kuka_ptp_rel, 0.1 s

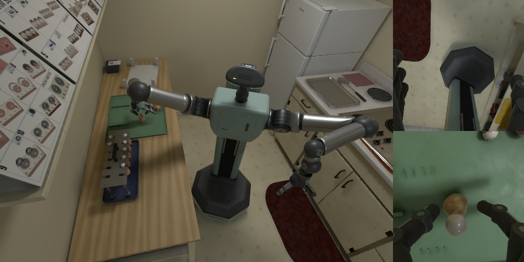R joints 135 40 77 114 45 22 -13, -25 -676 84, -21 -5 -98, -40 91 4, 46, tips 0 -33 145, 23 102 129, 0 31 147, -23 102 129. L joints 155 67 -140 138 -83 23 -90, 354 340 131, 0 0 -100, 48 -88 -1, 126, tips 0 76 145, 23 -74 147, 0 -74 147, -23 -74 147. Torso joints 672. Base. Camera 953 -29 1106, -66 -16 -74, -24 97 1

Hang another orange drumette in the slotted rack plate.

R: PTP_REL {A1 0.14, A2 0.04, A3 0.16, A4 -0.26, A5 -0.27, A6 0.51, A7 1.57}
R: GRIP(46.4)
